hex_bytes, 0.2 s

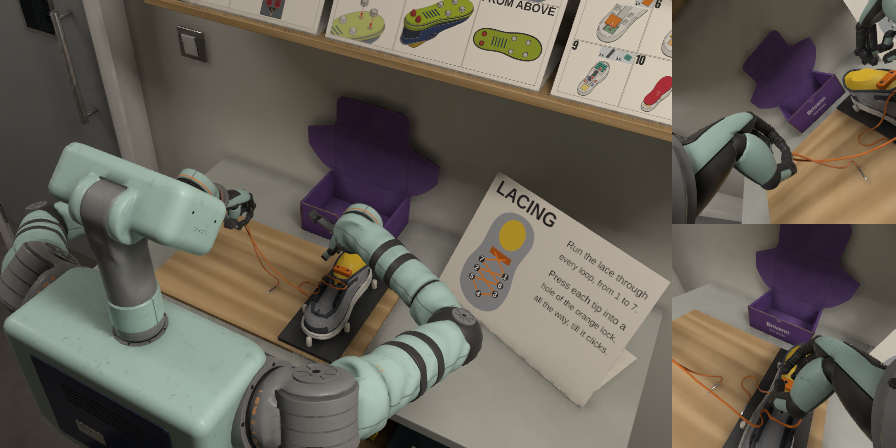R -14 980 1036, -52 85 9, 47 21 86, 3, tips 15 28 90, 15 51 92, 5 36 62. L -191 946 1094, 11 99 11, -49 15 -86, 0, tips 15 -34 91, 16 -43 93, 5 -38 52. Base. Camera 1150, 0 65 76, 100 0 0

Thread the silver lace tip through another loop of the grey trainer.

800800800800800800F5B80080080080080080080080080072784E8CB7FE92B7D4FEE800800800800800800800800800800800800
